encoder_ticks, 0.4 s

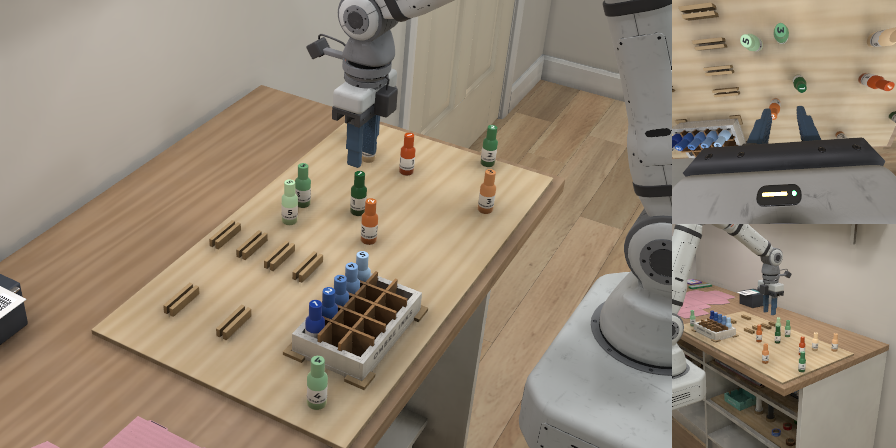R joints -1 16 109 1 55 -2, 531 12 146, 0 1 -100, 5 -100 -1, 36. Torso joints 405. Camera -103 1093 894, 43 -69 -58, -84 -55 3
2034,2230,3286,2055,2678,2029,36,405

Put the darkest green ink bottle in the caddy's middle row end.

2072,2287,3275,2050,2631,1993,36,405
